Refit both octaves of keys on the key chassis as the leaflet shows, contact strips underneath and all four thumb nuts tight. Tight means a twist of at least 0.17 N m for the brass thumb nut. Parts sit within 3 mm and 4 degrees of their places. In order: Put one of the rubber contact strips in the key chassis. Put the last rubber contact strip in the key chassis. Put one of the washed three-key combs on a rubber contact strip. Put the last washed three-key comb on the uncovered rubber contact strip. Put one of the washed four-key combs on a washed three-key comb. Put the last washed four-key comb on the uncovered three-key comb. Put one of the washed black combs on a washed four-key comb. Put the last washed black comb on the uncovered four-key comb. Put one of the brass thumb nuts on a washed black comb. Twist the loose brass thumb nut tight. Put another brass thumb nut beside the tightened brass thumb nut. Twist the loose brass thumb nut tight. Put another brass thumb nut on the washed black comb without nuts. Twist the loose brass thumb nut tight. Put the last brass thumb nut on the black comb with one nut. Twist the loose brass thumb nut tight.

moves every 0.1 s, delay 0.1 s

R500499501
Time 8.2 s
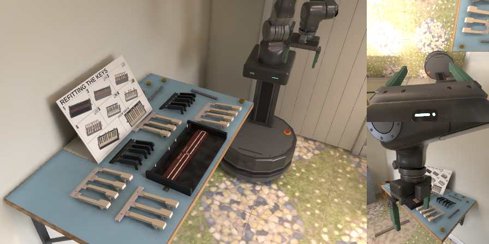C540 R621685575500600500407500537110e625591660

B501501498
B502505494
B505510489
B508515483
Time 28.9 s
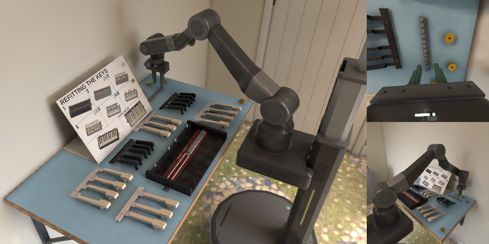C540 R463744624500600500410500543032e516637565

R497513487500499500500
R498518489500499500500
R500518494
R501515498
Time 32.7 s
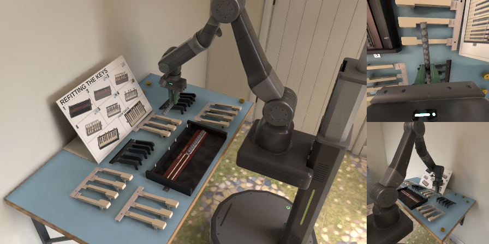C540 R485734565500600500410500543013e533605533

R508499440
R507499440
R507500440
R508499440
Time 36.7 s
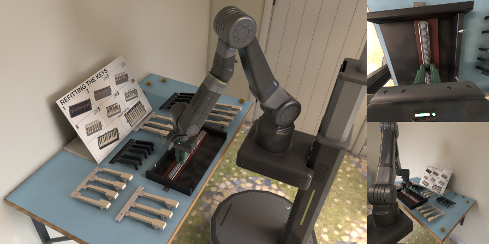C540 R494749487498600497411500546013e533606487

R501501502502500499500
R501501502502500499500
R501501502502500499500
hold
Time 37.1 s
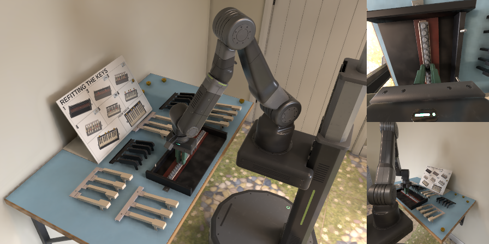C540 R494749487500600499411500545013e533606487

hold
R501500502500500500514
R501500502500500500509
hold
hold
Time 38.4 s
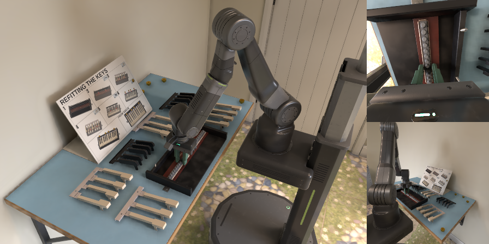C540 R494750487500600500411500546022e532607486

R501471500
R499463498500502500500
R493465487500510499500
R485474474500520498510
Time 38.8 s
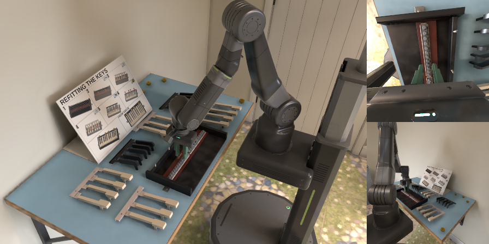C540 R494739487500600500411500546022e542601490

R478485462500530497500
R473492455499536496500
R471497451499539496500
R471499450500540495500
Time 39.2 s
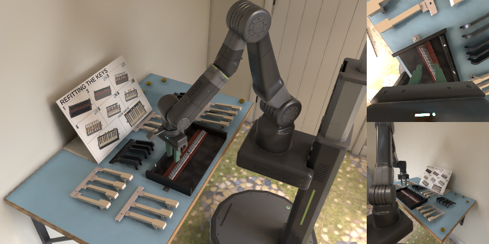C540 R485731472504600499437503577032e542602486

R471499450501540495500
R471500450501539495500
R472502451502539496500
R473505453502538496500
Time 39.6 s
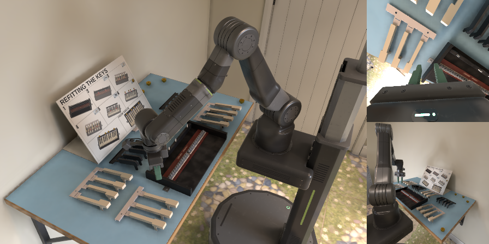C540 R473731450510599496490504599032e533611475

R477511460502532496500
R482518470501524497500
R491520483500514498500
R497517494500506500500
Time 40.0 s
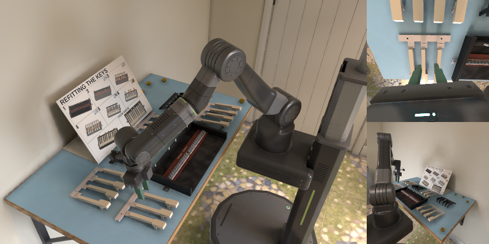C540 R462736433514599495537500593032e524623465

R500509499
R501503500
hold
hold
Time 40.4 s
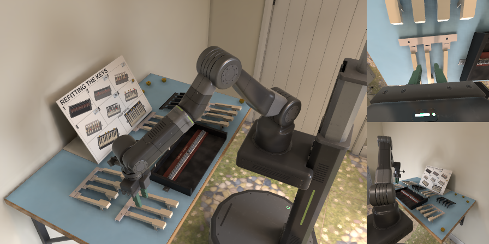C540 R461740431514599494542500591032e522626463

hold
R501504501
R502510501499500500500
R503516500
R504517500
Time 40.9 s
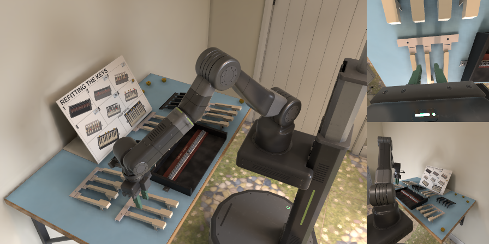C540 R462744431514599493542500591032e521627463

R504516499
R503512500
R502507500
hold
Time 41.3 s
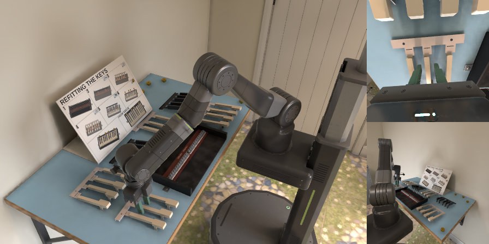C540 R463750431514599493542500591032e519630461

hold
R501499501500500500468
hold
hold
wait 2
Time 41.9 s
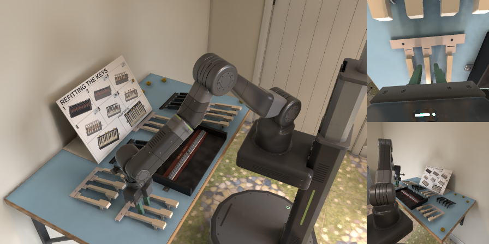C540 R463750431514599493542500591020e519630461

hold
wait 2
R501493500
R501486500
R501476500
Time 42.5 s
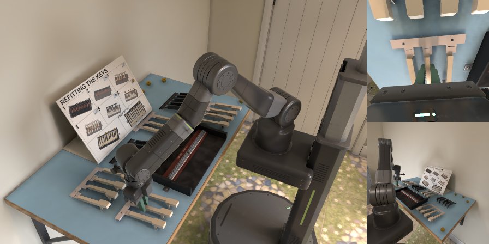C540 R463749431514599493542500591012e519630461

R501468501
R501464501
R501466501
R500473500
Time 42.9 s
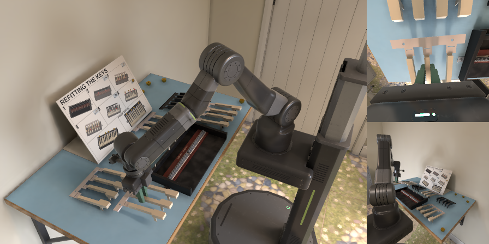C540 R463736431514599493542501591012e523624464

R500482500
R501491500
R501497501
hold
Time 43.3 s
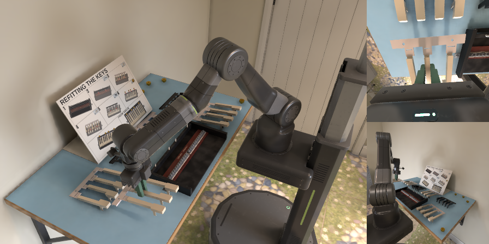C540 R463729431514599493542500591012e526620466

hold
R505499508
R510499518501501501500
R518499534501501503500
R525499546502501504500
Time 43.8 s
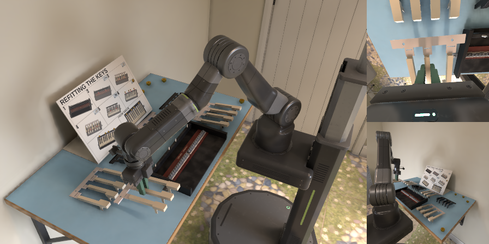C540 R464730434513599494542500591012e527618468

R529499553502501504500
R530499556502501504500
R530499557502501504500
R530500556503501504500
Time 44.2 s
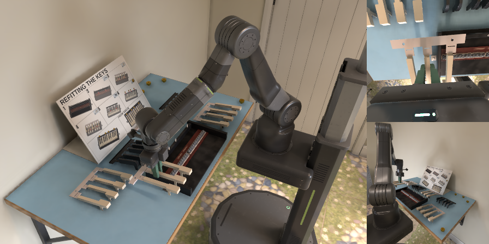C540 R476730455507600496543501590012e536607478

R528504552503501504500
R524508545502501503500
R516512531
R509514516501500501500
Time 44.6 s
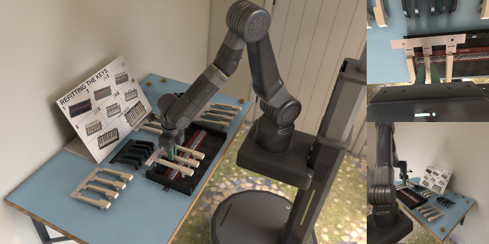C540 R487731477501600498545501589012e543600488

R504510506
hold
hold
hold
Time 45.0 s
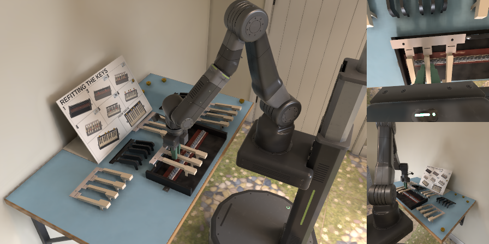C540 R489736481501600499545500589012e541601489

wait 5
R501506499
R501513498
R502516499
R501514501
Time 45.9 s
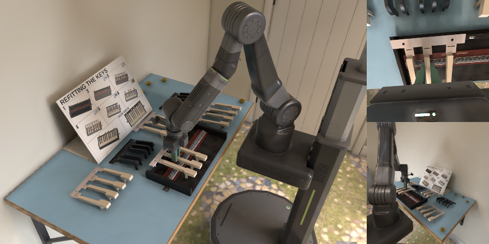C540 R489739481501600499545500589012e539602487

R501511501
R501509501
R501508500
R501507500
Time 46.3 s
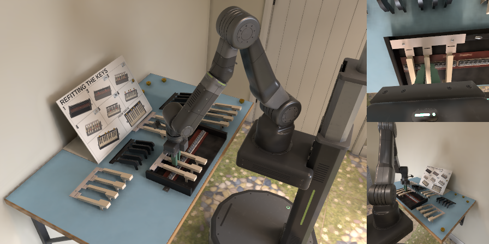C540 R489744481501600499545500589012e535605485

R501504500
R501501501
R501500501500500500500
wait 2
R501500500500500500515
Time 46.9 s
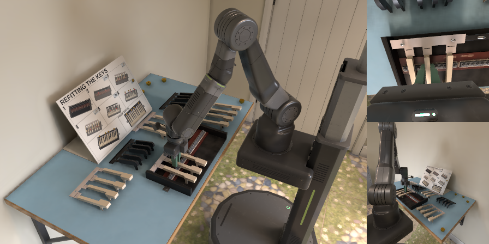C540 R489746481500600500545500589012e534606485

R501500500500500500510
hold
hold
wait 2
R501492501
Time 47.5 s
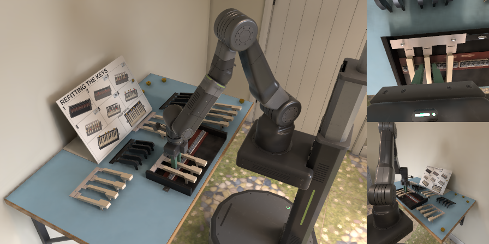C540 R489746481500600500545500589022e534606484

R500485501
R500475503
R498468507500501500510
R493470521499501499500
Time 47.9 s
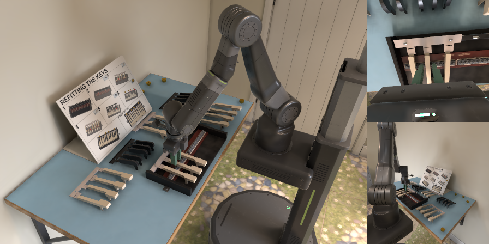C540 R489740481500600500545500589022e538603487

R486479536499501498500
R480489549499501497500
R478495555499501497500
R478499557498501497500
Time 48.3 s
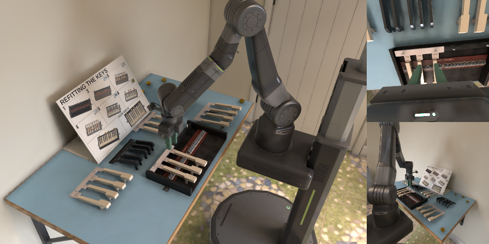C540 R484731495503600498546500589032e540600496

R478499557499501497500
R478500558499501497500
R478500557499501497500
R478501557499502497500
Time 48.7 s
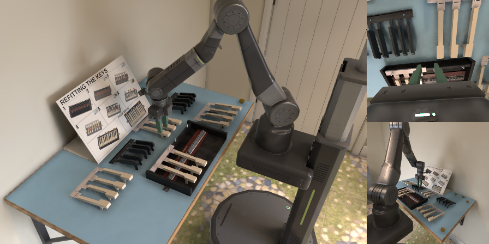C540 R474730519508600495548501588032e531604508

R478503555499502497500
R481511548499501497500
R486518537
R493521521500500499500
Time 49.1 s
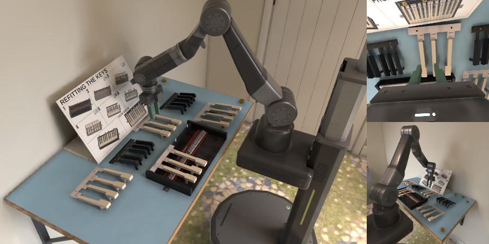C540 R464733542512599493550500587032e521612521

R497518509
R500511502
hold
hold
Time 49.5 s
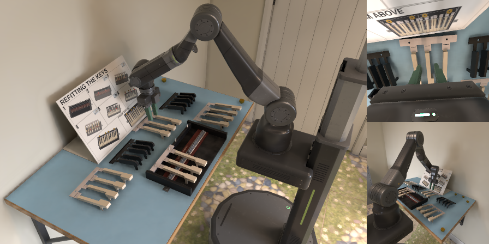C540 R462740548514599492550500587032e515618525

hold
hold
R502505499
R504510499
R505516498
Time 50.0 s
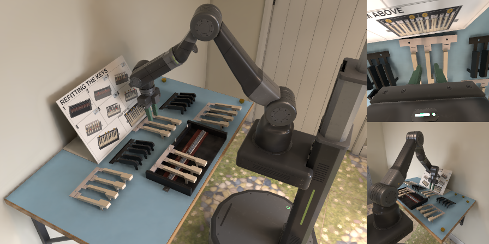C540 R462741548513599493550500587032e515618525

R505518498
R503516499
R502512499
R502507499
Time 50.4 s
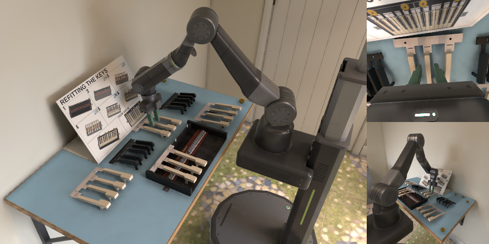C540 R463748547513599493549500587032e512621525

hold
hold
R501499501500501501468
hold
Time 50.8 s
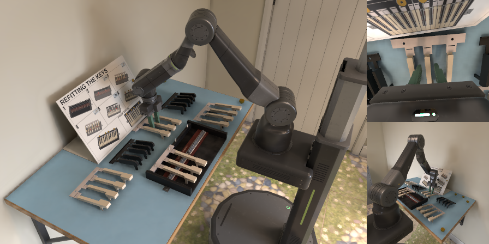C540 R464750547513599493550500587032e511622525

R501499500500500500500
hold
hold
hold
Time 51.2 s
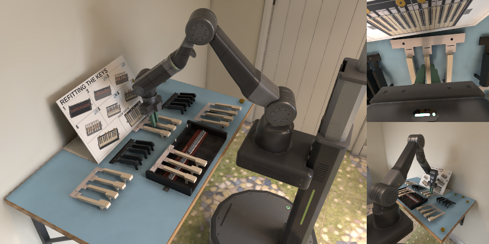C540 R464750547513599493550500587012e511622525

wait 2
R501494500
R501487500
R501477500
R501469500
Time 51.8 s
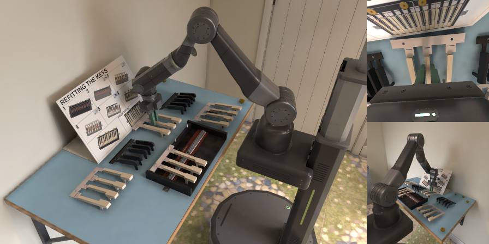C540 R464747547513599493550500587012e512620525

R501464500
R501466500
R501474500
R501482500
